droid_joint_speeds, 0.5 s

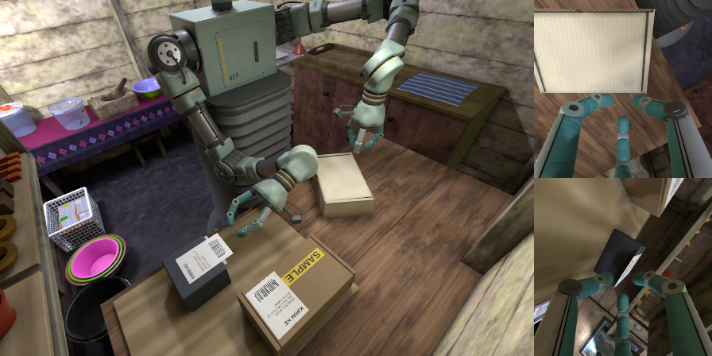R joints 23 -7 -19 96 -5 -162 139, 455 -290 922, 2 -93 -37, 1 -37 93, 32, tips 0 -24 147, 21 12 146, -21 12 147. L joints 106 35 -119 108 122 -78 84, 465 163 954, -3 -5 -100, -100 10 3, 31, tips 0 24 147, 21 -11 146, -21 -12 146. Torso joints 396. Base. Camera 809 -439 1435, -60 42 -68, 62 78 -6

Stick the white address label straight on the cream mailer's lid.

[-0.03, 0.11, 0.02, 0.02, 0.04, 0.08, -0.03, 0.80, 0.000, 0.002, 0.000, -0.002, -0.002, 0.000, 0.004, -0.002, 0.000, 0.00, 0.00, 0.00, 0.00, 0.00, 0.00, 0.00, 0.78, 0.000, 0.000, 0.000, 0.000, 0.000, 0.000, 0.000, 0.000, 0.000, 0.000, 0.000, 0.000, 0.000]
